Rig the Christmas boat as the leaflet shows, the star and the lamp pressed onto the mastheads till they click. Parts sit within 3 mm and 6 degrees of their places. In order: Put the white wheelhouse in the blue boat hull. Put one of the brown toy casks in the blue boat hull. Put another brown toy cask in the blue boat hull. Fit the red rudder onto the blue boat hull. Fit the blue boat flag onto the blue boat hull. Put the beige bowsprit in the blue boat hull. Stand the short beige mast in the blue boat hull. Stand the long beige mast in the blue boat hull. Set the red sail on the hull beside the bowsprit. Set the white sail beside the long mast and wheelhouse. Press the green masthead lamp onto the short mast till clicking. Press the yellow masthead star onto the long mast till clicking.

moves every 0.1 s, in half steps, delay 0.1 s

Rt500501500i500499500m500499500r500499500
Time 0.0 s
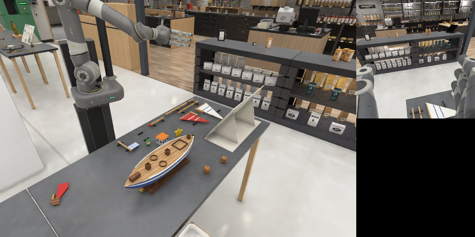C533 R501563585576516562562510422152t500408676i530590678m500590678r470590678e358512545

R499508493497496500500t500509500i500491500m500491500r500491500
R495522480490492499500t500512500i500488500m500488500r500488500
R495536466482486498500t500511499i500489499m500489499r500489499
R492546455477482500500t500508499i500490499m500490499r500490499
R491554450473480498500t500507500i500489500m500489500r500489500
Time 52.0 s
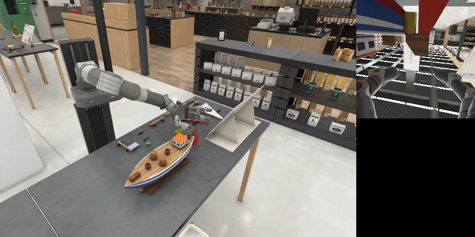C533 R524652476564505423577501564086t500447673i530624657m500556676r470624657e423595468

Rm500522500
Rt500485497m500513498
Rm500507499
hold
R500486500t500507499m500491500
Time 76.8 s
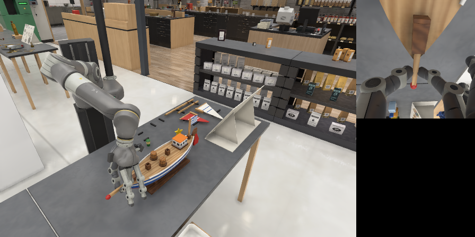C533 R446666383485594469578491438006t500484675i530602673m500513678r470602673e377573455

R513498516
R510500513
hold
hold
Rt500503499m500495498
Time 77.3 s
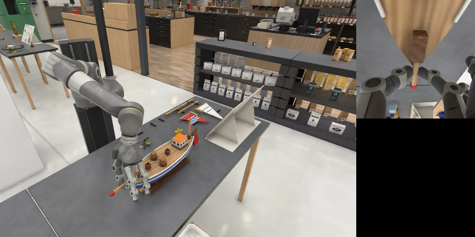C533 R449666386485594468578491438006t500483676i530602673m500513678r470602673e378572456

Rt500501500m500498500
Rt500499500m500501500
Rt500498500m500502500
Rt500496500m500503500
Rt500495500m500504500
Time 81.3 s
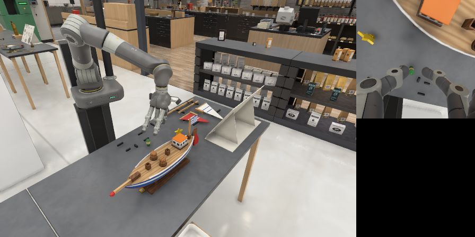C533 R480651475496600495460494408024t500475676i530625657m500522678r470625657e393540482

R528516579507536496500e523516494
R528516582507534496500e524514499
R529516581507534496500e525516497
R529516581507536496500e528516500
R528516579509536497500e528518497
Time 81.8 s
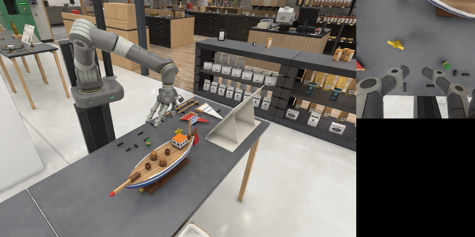C533 R488655498499600502431501427024t500475676i530625657m500522678r470625657e400544482

R528516582510536496500e531512506
R528518582507536496500e534504517
R528516582507534496500e535514510
R531514582509534497500e537514512
R529516581508536500500e539510523
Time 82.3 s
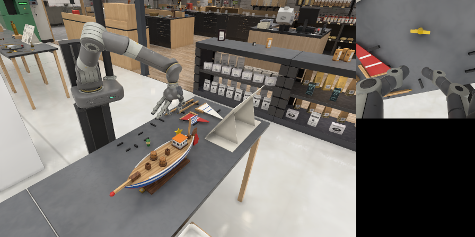C533 R496660522503600509411507456024t500475676i530625657m500522678r470625657e409548484

R529516581508536500500e541518516
R528516582510534501500e539518517
R526516581510534501500e542514526
R528516582510534501500e541522519
R531516582511534503500e541524521
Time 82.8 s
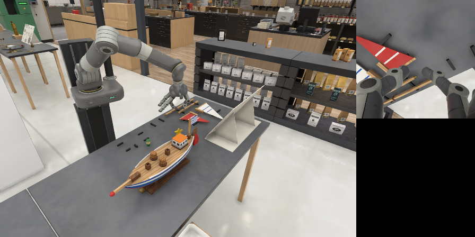C533 R504665545506599516401508490024t500475676i530625657m500522678r470625657e422552490

R529516581511534503500e541518530
R529516581511534503500e539524523
R526516581511534503500e538522527
R528516579511536503500e535514538
R526516581510534501500e535510544
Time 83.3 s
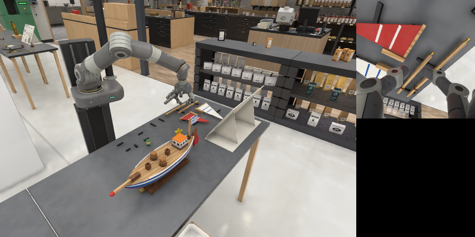C533 R513670568509597524403503524024t500475676i530625657m500522678r470625657e434559498

R528516582510534501500e535522536
R528516579511534503500e534522537
R526514575511532503500e531512545
R524512569510530501500e525506548
R517510554507524501500e518504538
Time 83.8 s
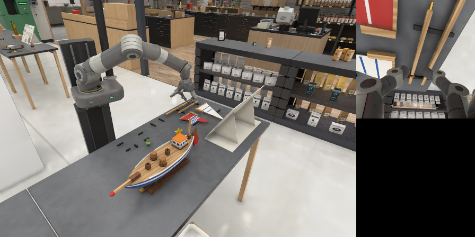C533 R520674590514595530416495554024t500475676i530625657m500522678r470625657e444563510

R512506535506514500500
R507502516501506499500
R500500503501502499500
R499498501
hold
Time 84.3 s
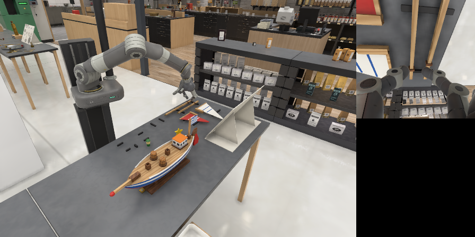C533 R523675597516594531422493562024t500475676i530625657m500522678r470625657e447564517

R500502500
R500518497
R500534494
R501544493
R500544494
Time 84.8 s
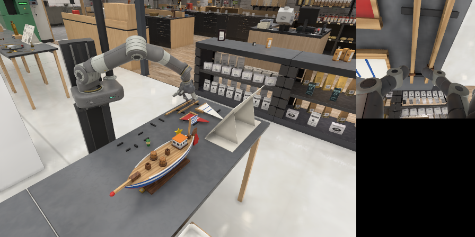C533 R523681596516594531422493562024t500475676i530625657m500522678r470625657e448566517

R500536497
R499528499
R499524499
R500520500
R500512500
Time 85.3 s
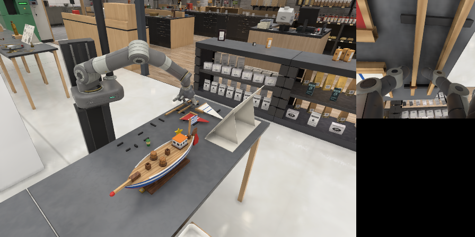C533 R523690596516593531422493562024t500475676i530625657m500522678r470625657e450571517

hold
hold
Rt500504500m500495500
hold
R497502500499500501500t500504500m500494500
Rt500505500m500494500
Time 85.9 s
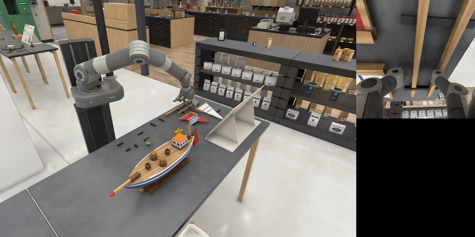C533 R523690596517593531422493562019t500477676i530625657m500519678r470625657e451572517

R500502500m500494500
Rt500504500m500494500
Rt500504500m500494499
Rt500502500m500499499
Rt500503499i500499501m500494497r500499501
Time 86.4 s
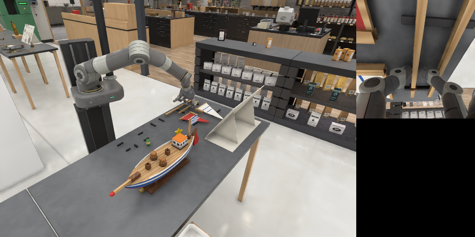C533 R523690595517594531422493562007t500482676i530625657m500513679r470625657e451572518

Rt500506497i500495504m500489495r500493506
Rt500509496i500493506m500484493
Ri500493506m500486494r500492506
Ri500492506m500486494r500492506
Ri500492506r500492506
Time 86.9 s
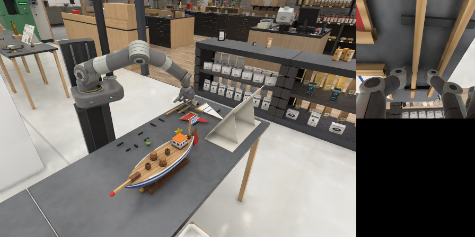C533 R523691596517594531422493562005t500483675i530619662m500511678r470618662e451572518

Ri500492506r500492505
Ri500492505r500492505
R499488501i500492505r500492505
R499474499i500495503r500492505
R497458489497498500500t500505498i500494503m500491496r500492505
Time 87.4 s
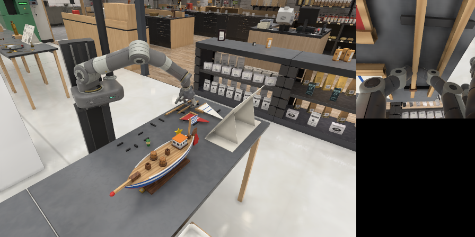C533 R523690596516594531422493562005t500483675i530607671m500511678r470606670e450571518

R492448474493494499500t500503499m500495498r500494503
R482448448487490498500i500497501m500494498r500498501
R475454421479486498500t500504499i500498501r500500499
R472462409475482500500t500505498i500497501m500492497r500500499
R472466406473480498500t500506498i500496502m500490496r500498501
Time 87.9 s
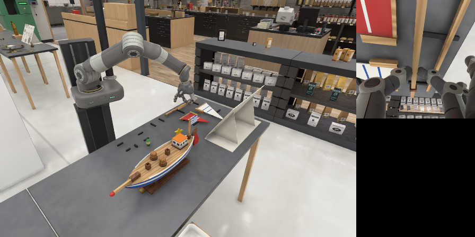C533 R519677584516596522418501557006t500482675i530601673m500512678r470599675e443560514

R472468406473482498500t500507497i500496502m500489495r500497501
R471468405472482500500t500508497i500497501m500487495r500497502
R471468405473482501500t500509496m500486494
R472468406475482500500t500509497i500498501
R470470406473482498500r500499500
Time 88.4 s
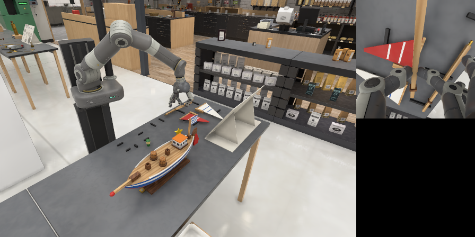C533 R512668557516599501409514539005t500483675i530596676m500511678r470596676e431547509

R470470406473482498500r500499500
R472468406473482498500e453466493
R471468405472482500500e453468495
R470470404473484498500e452466500
R470470406473484498500e452466502
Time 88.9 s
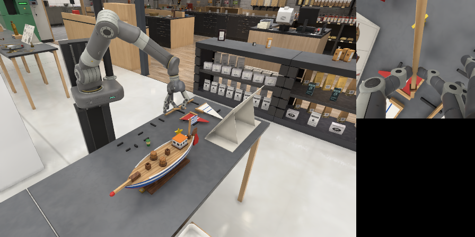C533 R504659531520596479404523517005t500483675i530595676m500511678r470595676e418537507

R470470406473482498500
R471470405473482498500
R471470405473484498500
R470470406473484498500
R470470406473482498500
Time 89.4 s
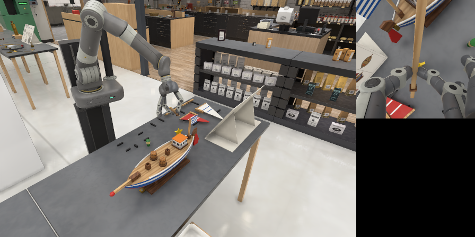C533 R496651504527588460404527494005t500483675i530595676m500511678r470595676e404528509

R470470406473482498500e452478508
R470470406475482497500e453482507
R470470406475482497500e457482511
R468470405473484498500e462484510
R470470406473484498500
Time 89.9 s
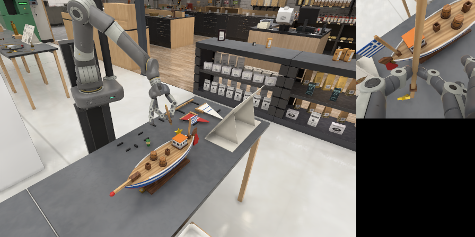C533 R488642477538575446408525471005t500483675i530595676m500511678r470595676e391522511

R470470406475482497500
R468470405475482497500
R468470405473482496500
R470472404473482496500
R471472405475482497500e458510460
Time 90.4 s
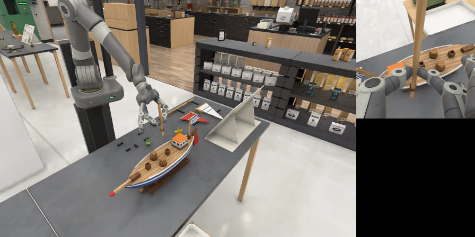C533 R479633450549559436415517450005t500483675i530595676m500511678r470595676e381519511

R471470405475482497500
R468472402473482496500
R470476404473482496500
R472488409475482497500
R477502419477484497500
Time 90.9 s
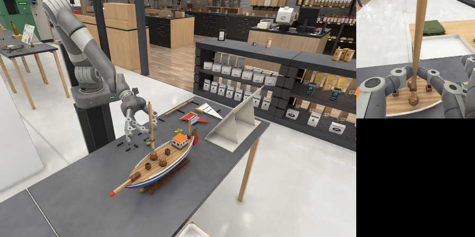C533 R471626423562542433426504433005t500483675i530595676m500511678r470595676e368524498

R485522453486490497500
R496532484
R501522501
Rt500507497m500489496
Rt500504498m500494498
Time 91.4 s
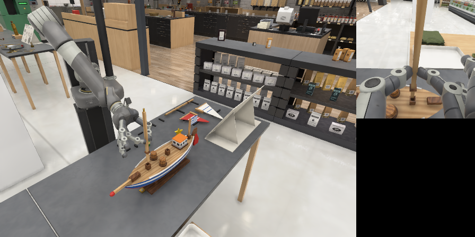C533 R468630412568534435431497427005t500483675i530595676m500511678r470595676e361533485

Rt500503499i500503499m500495499r500503499
R500502500i500505498m500495498r500505498
R497510497501502499500i500505497r500506497
R496518496i500504497
R496518496
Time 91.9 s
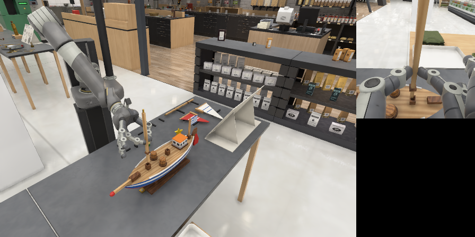C533 R468631412567534434431498428006t500483675i530599675m500512678r470599674e361534484

R499516499
R500514500
R501516501i500502500m500494498r500502499
R500520500
R500522500
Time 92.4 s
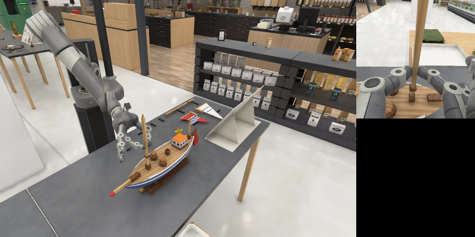C533 R467636412567534434430498428006t500483675i530602673m500512678r470601673e361537480

R500520500
R500518500
R500512500
hold
hold
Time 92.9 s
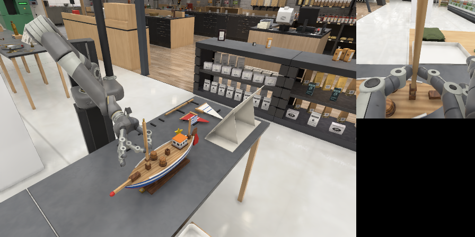C533 R467641412567534434430498428006t500483675i530603673m500512678r470602672e361541476

hold
Rt500502499m500497499
Rt500499500m500501500
Rt500498500m500502500
Rt500497500m500504500
Rt500496500m500504500
Rt500493500i500506496m500509500r500506496
Rt500495500i500514491m500507500r500513492
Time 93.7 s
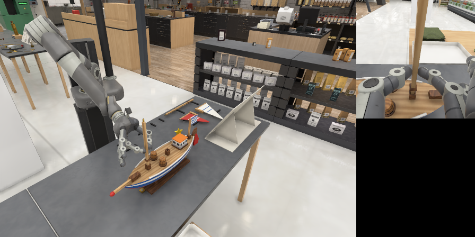C533 R467641412567534434430498428011t500480675i530603673m500515678r470602672e361541476

Rt500498501i500515490r500514491
Ri500514489r500512492
Ri500509492r500510492
Ri500507494r500508494
Rr500506495
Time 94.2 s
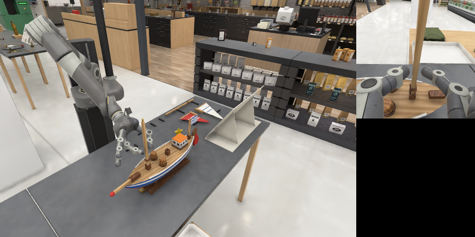C533 R467641412567534434430498428022t500476676i530620661m500521678r470619662e361541476

hold
hold
Rr500503497
hold
R491494508
